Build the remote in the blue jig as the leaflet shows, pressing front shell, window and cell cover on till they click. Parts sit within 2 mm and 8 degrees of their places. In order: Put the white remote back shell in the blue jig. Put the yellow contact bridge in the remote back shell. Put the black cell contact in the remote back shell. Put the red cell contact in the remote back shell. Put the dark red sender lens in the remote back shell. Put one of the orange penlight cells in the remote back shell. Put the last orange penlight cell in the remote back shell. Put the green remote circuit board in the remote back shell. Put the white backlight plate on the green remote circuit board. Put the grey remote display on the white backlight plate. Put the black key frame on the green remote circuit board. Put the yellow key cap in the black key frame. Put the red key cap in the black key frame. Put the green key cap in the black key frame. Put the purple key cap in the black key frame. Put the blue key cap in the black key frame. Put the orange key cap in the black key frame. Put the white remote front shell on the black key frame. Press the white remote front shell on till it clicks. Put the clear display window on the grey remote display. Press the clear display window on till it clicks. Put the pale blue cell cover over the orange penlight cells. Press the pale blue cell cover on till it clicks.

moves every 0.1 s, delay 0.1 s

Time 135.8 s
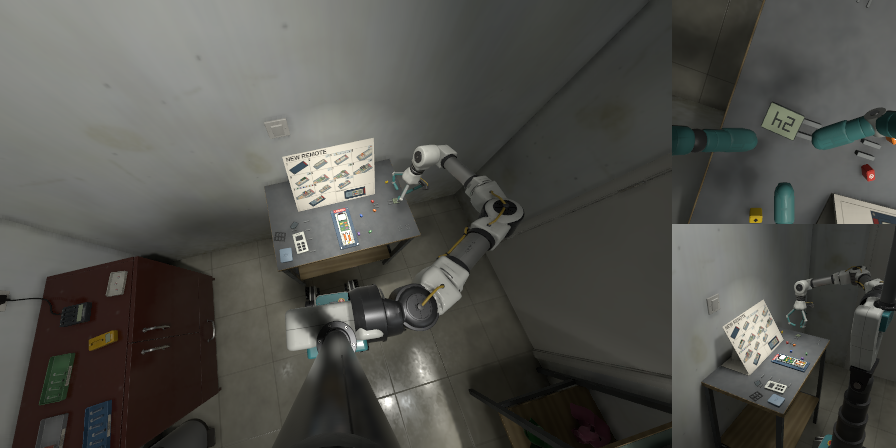C569 R581756388488599492401487490044t500472667i525515667m476514668e621655315

R500508498501498501500
R501519497501496501500
R502530496502494501500e499512500
R503538496503493501500e498513501
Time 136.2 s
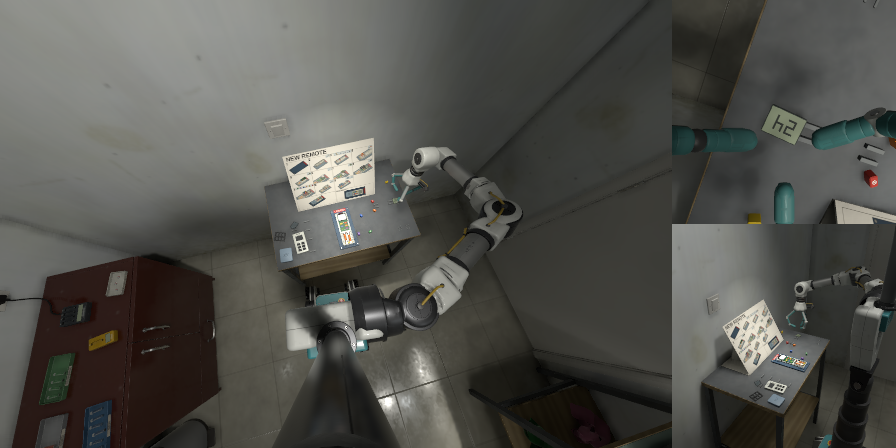C569 R581759388488599492402487488044t500472667i525515667m476514668e621657315

R502536496503494501500
R501529498502496501500
R500520498
R500512499
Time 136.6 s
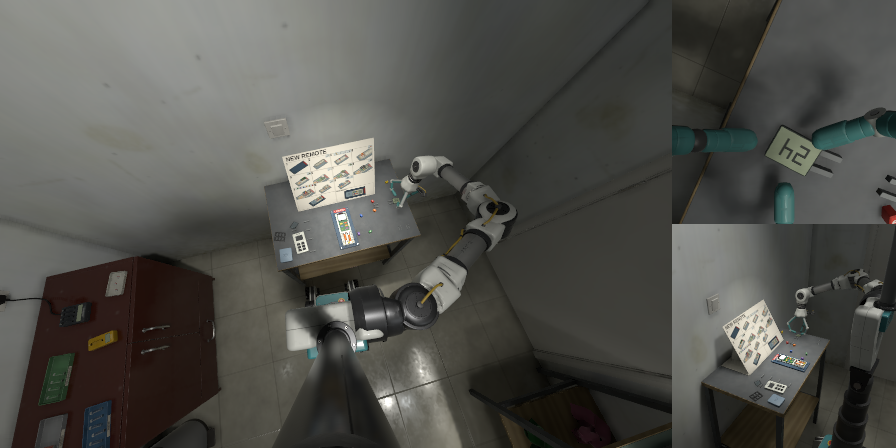C569 R582770387487599494403486481044t500472667i525515667m476514668e620660315

R499506498
hold
hold
R499499499
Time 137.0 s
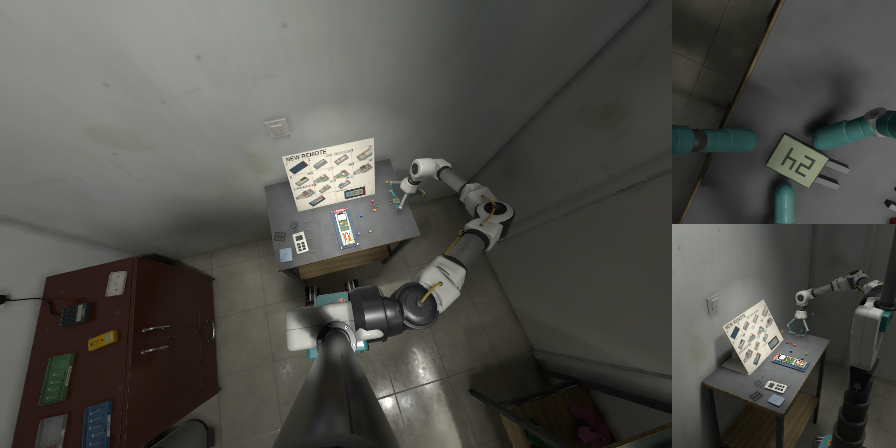C569 R582773387487599494403486481044t500472667i525515667m476514668e620661316

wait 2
Rt500505500i495497500m504497500
R498498499i491495500
Rt500505500i496498500m504497500
Rt500505500i496498500m505498500
Rt500501500i499500499m502500499
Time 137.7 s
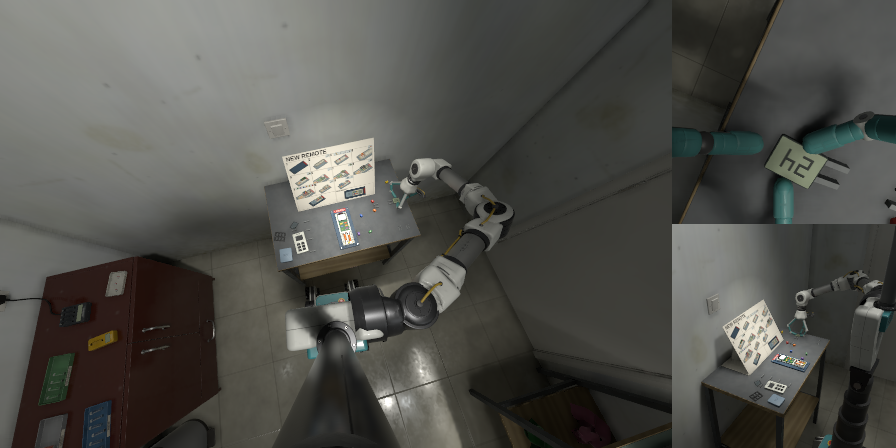C569 R582773387487599494403486481033t500477667i519511668m479511668e620661316

Rt500501499i495498498m504498498
hold
Rt500501499i495498498
hold
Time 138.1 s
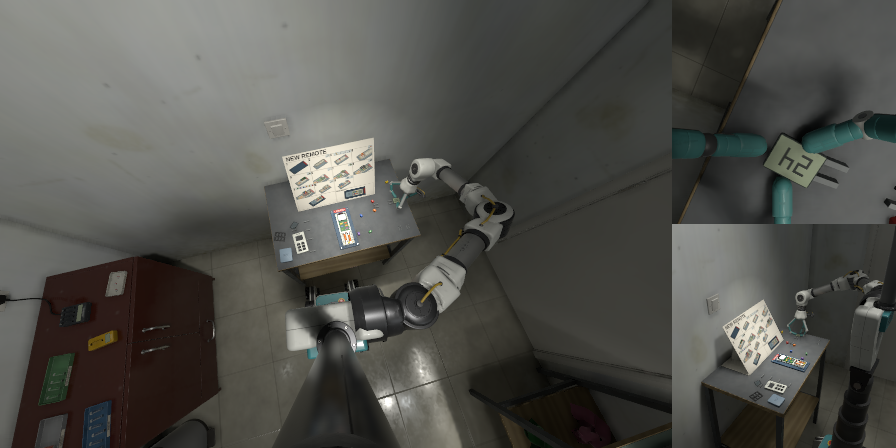C569 R582773387487599494403486481031t500480666i519510667m479510668e620661316

Rm505499498
hold
R499493499
R499486498
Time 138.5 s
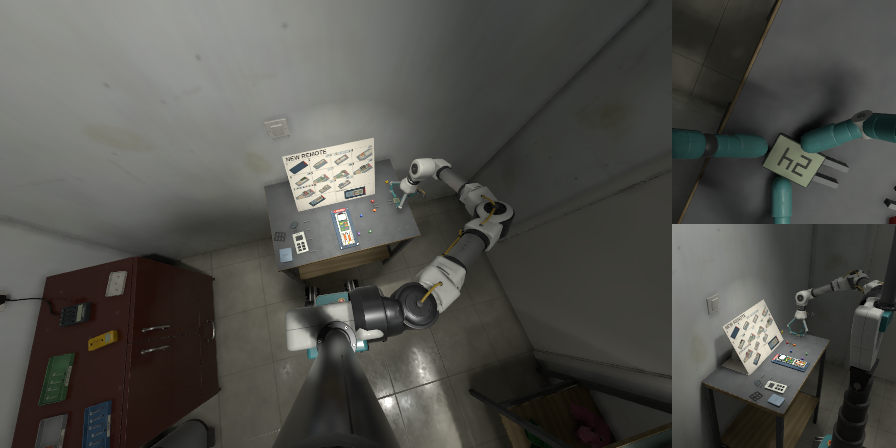C569 R582773387487599494403486481030t500480666i519509667m479510668e620661316

R496476497
R491470495
R472473489501499499500
R451481482501499497500
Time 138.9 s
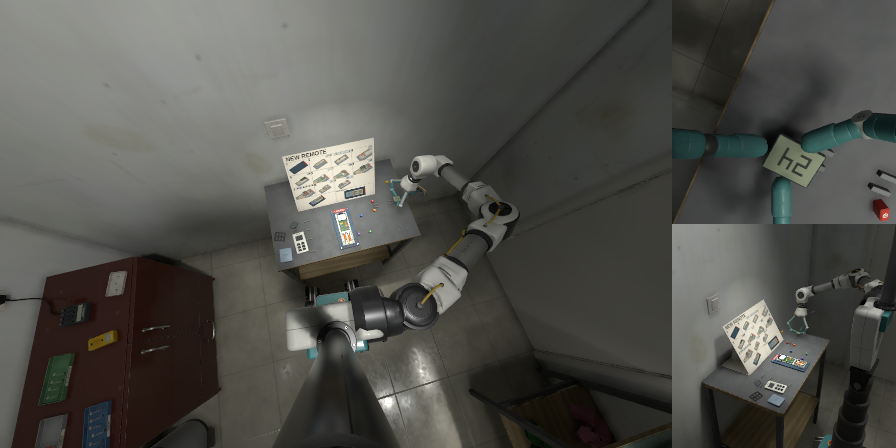C569 R580766387487599494403486481030t500480666i519509667m479510668e621659314

R432489475502499496500
R422494472502499496500e483492519
R418497470502499496500e477492525
R417498470502499496500
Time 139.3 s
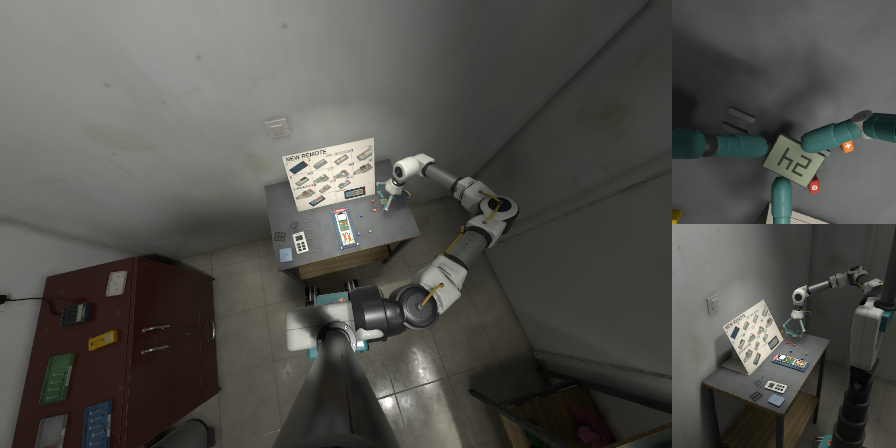C569 R560763380491600496403490480030t500480666i519509667m479510668e619656317

R417499469501499496500
R417498470501499496500
R420498470502499496500
R424498472502500496500e452497533
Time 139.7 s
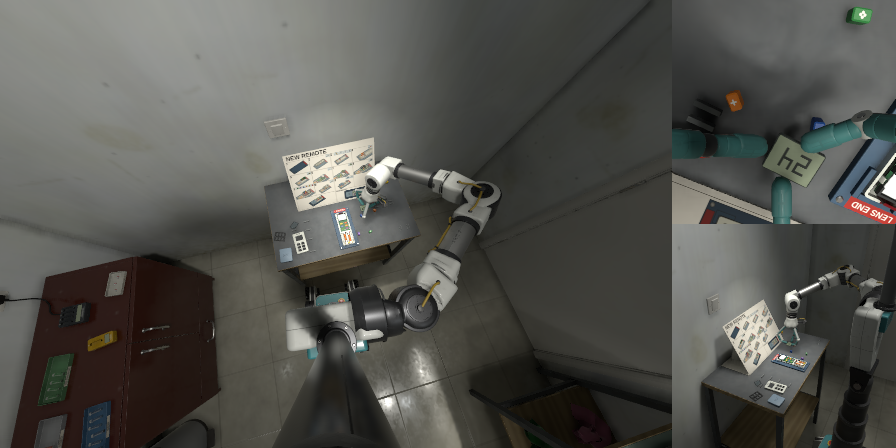C569 R534762371496600498402495478030t500480666i519509667m479510668e608653327

R434500475502500497500e453497529
R445501479501500498500
R462505485
R477507491500500499500
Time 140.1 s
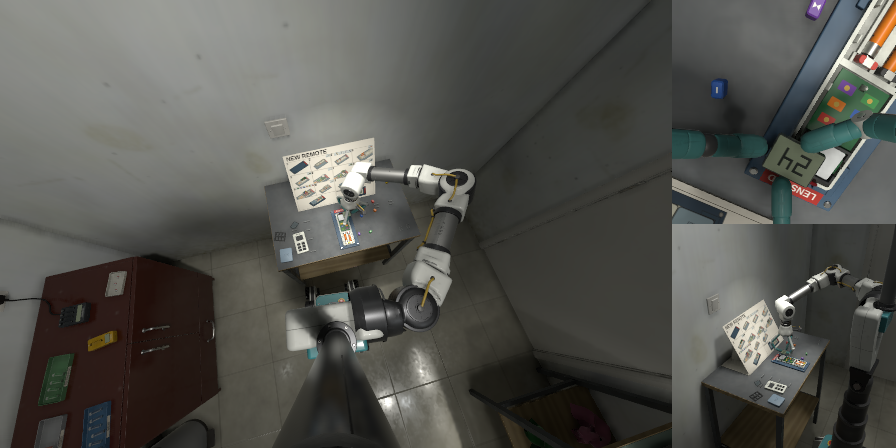C569 R515763363499600500402499478030t500480666i519509667m479510668e593652338

R490507495
hold
hold
R499499499
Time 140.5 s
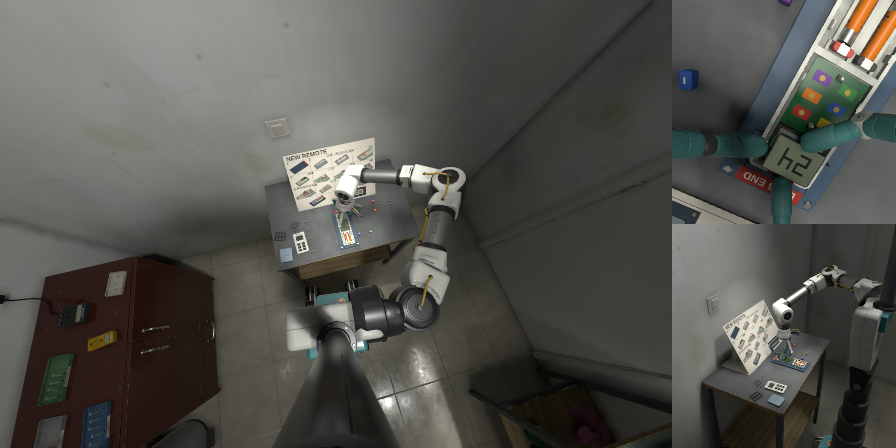C569 R511765362500600500402500478030t500480666i519509667m479510668e588654340

hold
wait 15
R500500499500501500500
R501501499501502500500
R501503499
